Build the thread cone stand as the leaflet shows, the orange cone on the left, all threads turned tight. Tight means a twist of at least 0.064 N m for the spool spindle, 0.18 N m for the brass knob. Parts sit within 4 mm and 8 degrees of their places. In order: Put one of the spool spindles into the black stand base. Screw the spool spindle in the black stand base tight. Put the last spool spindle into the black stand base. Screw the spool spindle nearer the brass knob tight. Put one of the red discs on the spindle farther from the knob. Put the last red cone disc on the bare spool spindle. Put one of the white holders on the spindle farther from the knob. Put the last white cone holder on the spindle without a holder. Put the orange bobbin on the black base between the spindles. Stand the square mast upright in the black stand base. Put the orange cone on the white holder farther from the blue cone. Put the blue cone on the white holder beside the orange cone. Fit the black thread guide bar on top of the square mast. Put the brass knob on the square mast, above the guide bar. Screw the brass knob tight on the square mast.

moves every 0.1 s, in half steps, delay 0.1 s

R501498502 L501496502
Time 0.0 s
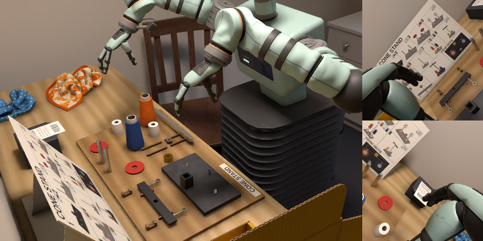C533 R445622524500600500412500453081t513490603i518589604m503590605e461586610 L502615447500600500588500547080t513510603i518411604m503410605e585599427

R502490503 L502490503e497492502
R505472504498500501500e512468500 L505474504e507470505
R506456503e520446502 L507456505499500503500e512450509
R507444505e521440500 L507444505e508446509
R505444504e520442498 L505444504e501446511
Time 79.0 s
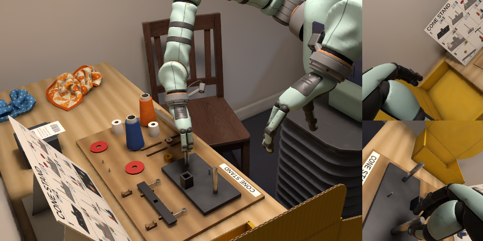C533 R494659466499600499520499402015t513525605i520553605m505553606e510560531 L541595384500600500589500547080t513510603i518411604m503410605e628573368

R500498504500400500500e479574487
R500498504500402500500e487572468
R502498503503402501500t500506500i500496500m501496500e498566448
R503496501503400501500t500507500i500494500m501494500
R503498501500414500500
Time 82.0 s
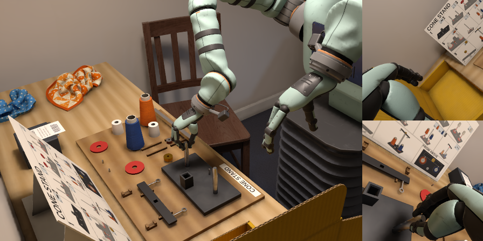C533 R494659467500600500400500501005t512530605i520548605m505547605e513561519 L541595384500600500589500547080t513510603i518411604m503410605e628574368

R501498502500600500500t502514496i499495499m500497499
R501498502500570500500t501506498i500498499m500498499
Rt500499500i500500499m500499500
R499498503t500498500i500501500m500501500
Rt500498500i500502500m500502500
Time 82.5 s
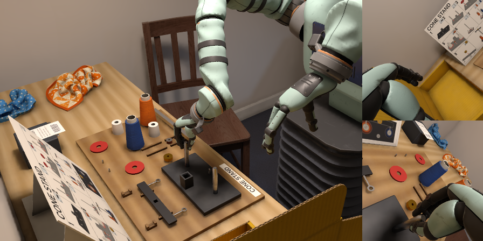C533 R494659467500600500424500564006t512529605i520548605m505548605e519564505 L541595384500600500589500547080t513510603i518411604m503410605e628573368

R501498502500468500500t500498500i500503500m500503500
R501498502500428500500m500503500
R501496502498406501500i500501500
R502496503498400501500t500499500m500502500
R502498503500400500500i500500501e450526602
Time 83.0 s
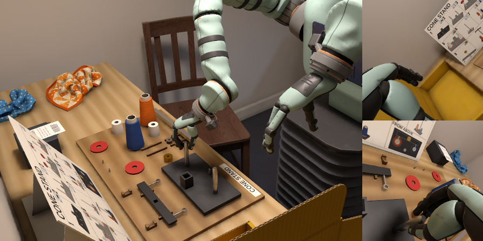C533 R494659466500600500403500524013t512526605i520551604m505551605e516562513 L541595384500600500589500546080t513510603i518411604m503410605e628573368

R500498504500400500500i500501501
R498498504498400501500
R501498502497400499500e485512578
R501496502499400498500
R501496502500398500500
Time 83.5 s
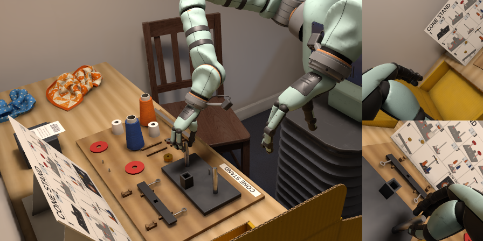C533 R494659467500600500418500442014t512526605i520552606m505552605e507566538 L541595384500600500589500546080t513510603i518411604m503410605e628573368

R500498500497400499500
R499496498497400499500e527454430
R497492499498400501500
R502494503500400500500e500518456
R501496502500400500500e481552488
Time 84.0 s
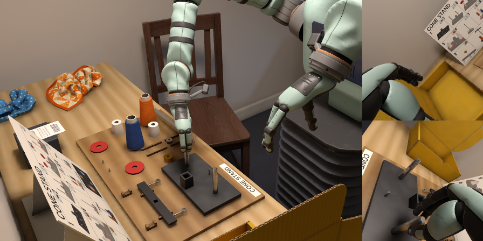C533 R494659466499600499510500401014t512525605i520552606m505552605e511559531 L541595384500600500589500547080t513510603i518411604m503410605e628573368

R500498504502400499500e476570491 Le495504499
R499498505502402499500t500502499e478580482
R500498504500402500500t500503500i500498500e489576465 Le498496501
R502502503501402502500t500506500i500494500m500495500
R503496501501404502500
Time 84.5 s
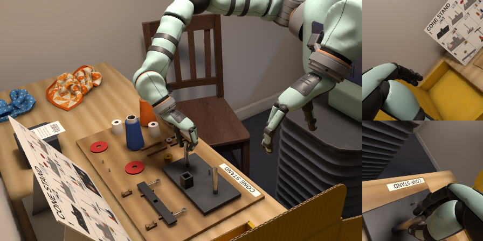C533 R494659467500600499583500443014t512526605i520552606m505552605e506576526 L541595384500600500589500547080t513510603i518411604m503410605e628574368

R504496500502432499500t500506500i500494500
R503496501502472499500t500503499i499497499m500500499
R504496502500494500500t500508497i499496498m500499499
Rt501514495i498493497m500497498
Rt501514495m500495498
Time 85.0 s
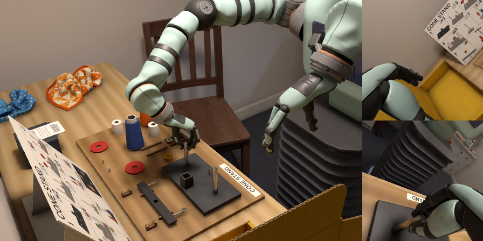C533 R494659466500600500600500499007t513529605i520548606m505549605e509582515 L541595384500600500589500547080t513510603i518411604m503410605e629573368

R502496503500532500500t502515495i498493497
R504496502501574502500i498492497
R504496502500598500500t502515495m499495498
R502496503497606499500t503516494e487462579
R502496503498606501500
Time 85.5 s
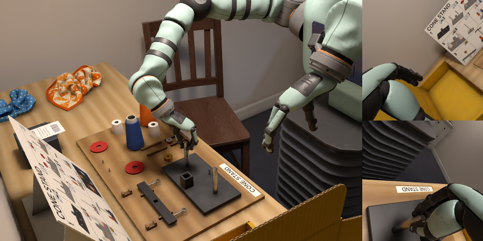C533 R494659466500600500589501454005t512530605i520548605m505547604e506577526 L541595384500600500589500546080t513510603i518411604m503410605e629573368

R503496501500606500500t503516494
R504496500499606498500i498491497
R503496501499606498500
R502496499500604500500
R502496499500604500500
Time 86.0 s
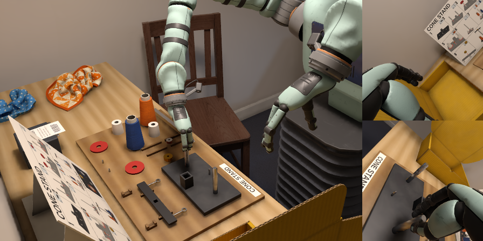C533 R494659467500600500508500400004t510531604i520547605m505548605e508563538 L541595384500600500589500546080t513510603i518411604m503410605e628573368

R499496498500606500500t507516494i499493497m500494497
R499496498501606502500e524478440
R497496499501606502500e506506462
R498496501501604502500t511516494i498496498e495526471
R501496502500604500500e489542472
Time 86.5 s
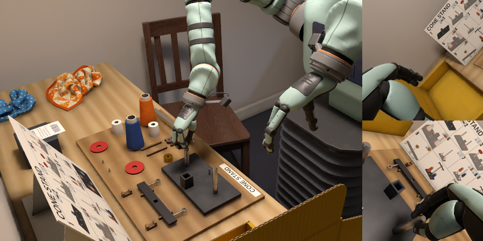C533 R494659467500600499420499441002t506532604i521545605m505547604e513556526 L541595384500600500589500547080t513510603i518411604m503410605e628573368

R503496501502604499500t513515494i497493497e495542459
R503496498502574499500
Rt507513495
hold
R502496496498500501500
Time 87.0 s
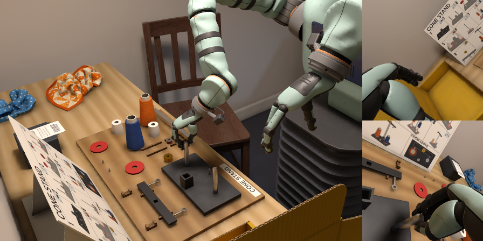C533 R494659467500600500400500509000t507535602i520548605m505544603e513563518 L541595384500600500589500546080t513510603i518411604m503410605e628573368

R502496496
R502494496500500500500
hold
hold
Rt508512496
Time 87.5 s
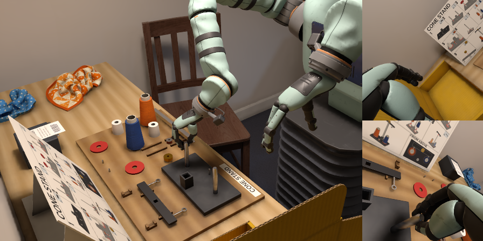C533 R494659467500600500401500510000t506535602i520548605m505544603e513563518 L541595384500600500589500547080t513510603i518411604m503410605e628573368

Rt508509498i498493498m500499500
R502496496500496500500t507500500i499498499m500503501
R502496496500490500500t507493502i500504500m501507502
R502496496499458498500t507491502i500505500m501507502
R502496496499422498500t508490502i500505500
R500498500498408501500t506494501
R499498503498404501500t501498500i500501500e480514578
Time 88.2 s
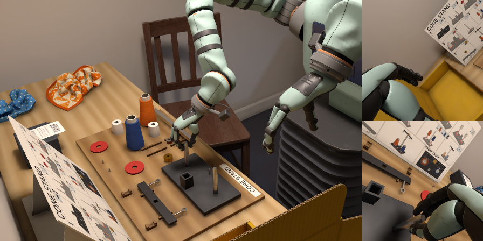C533 R494659467500600500401500488011t511528604i520552606m506551605e510564526 L541595384500600500589500546080t513510603i518411604m503410605e628573368

R499498503498404501500i500499500
R500496500500404500500t498501500
R500496500500404500500t499501500e506482510
R502496499497404499500t499503500i500497500m500497500
R502496499497404499500t500506500i500494500m500495500
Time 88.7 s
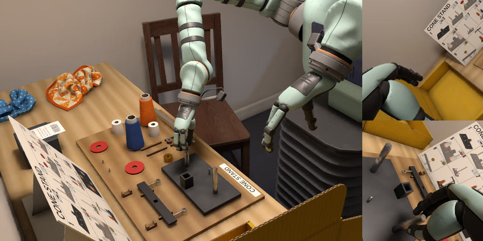C533 R494659467500600501448501415015t513525605i520553606m506552605e507564540 L541595384500600500589500547080t513510603i518411604m503410605e628573368

R500494500498412501500m500495500e516484436
R499496503500446500500t500505500i500494500m500494500
R500498504502482499500t500501500i500494500m500499500
Rt500506498i499497499m499497498
Rt500511496i498495497m499495497
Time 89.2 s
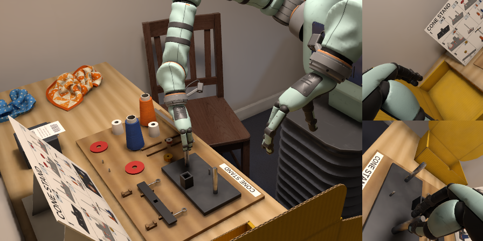C533 R494659467500600500515500401007t514528605i521547606m506548606e511559530 L541595384500600500589500546080t513510603i518411604m503410605e628573368

R501498502500506500500t500516494i498493496m499492496
R500498500498540501500t501517494i498492496m499491496
R500498500498576501500t500512496i499495497m500493497
R501496502500592500500t501514495i498495498e479532560
R499498503501596497500t503516494m500493496e481540539
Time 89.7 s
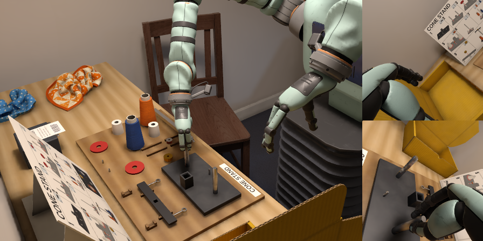C533 R494659467499600500494499400004t512529605i520545605m505547605e509560536 L541595384500600500589500546080t513510603i518411604m503410605e628573368

R499498503499596498500t504517494i498494498m499491496
R498496501500594500500t506516494m499490495e497516470
R499496503501594502500t508516494i498494497
R499496503501596502500m500489495
R498496504501596502500e522492414
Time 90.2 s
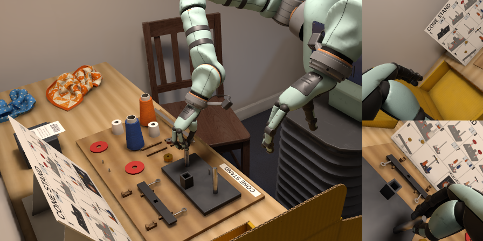C533 R494659466501600500418501443002t507531604i520543605m505549606e507566534 L541595384500600500589500547080t513510603i518411604m503410605e628573368

R499496505501588502500t511515495i499497499m499488494
R499496505501554502500
R500496507500520500500t514515495i499499500
R498496508i499500500m498485493
hold
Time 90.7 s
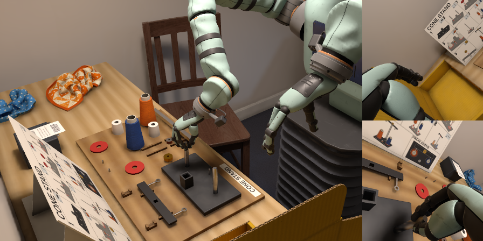C533 R494659466500600500400500509001t508532604i519541604m506551606e512565519 L541595383500600500589500547080t513510603i518411604m503410605e628573368

Rt505511496m499488495
Rt495501500i500499500m500497499
Rt492497500i500499499m501503500
Rt492496500i500499499m500504500
R502498508500498500500t493496500i500500499m500504500
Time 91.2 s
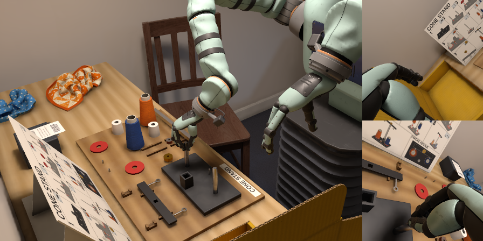C533 R494659466500600500400500510001t518533604i520543605m506550606e512564519 L541595384500600500589500547080t513510603i518411604m503410605e629573368

Rt495497500i500501499m500503500
R500496507500500500500t498495500i500506500m500505500
R500484507t499489500i500514500m500509500
R500470504t501489500i500518500m500508499
R501466502i499514500m500505499
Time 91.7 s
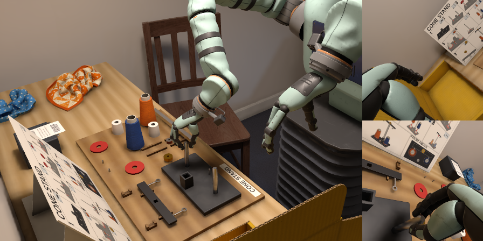C533 R494658467500600500401500510016t511525604i520550605m506557606e512564520 L541595384500600500589500546080t513510603i518411604m503410605e628573368

R501472502i500506500
R501484502i500500501
hold
hold
hold
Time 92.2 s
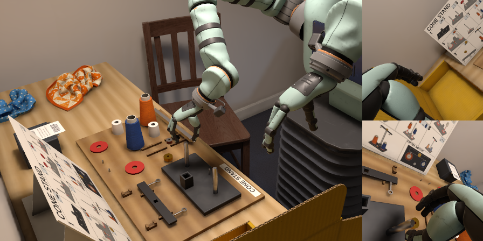C533 R494653467500600500400500510033t512517604i520563605m506562605e513560521 L541595384500600500589500546080t513510603i518411604m503410605e629573368

hold
Rt500497501i499504501m499496498
Rt500489502i497513502m498484489
Rt500480501i495521500m499477475
Rt500477498i494522497m500480466
Rt501482497i495515496m501489471
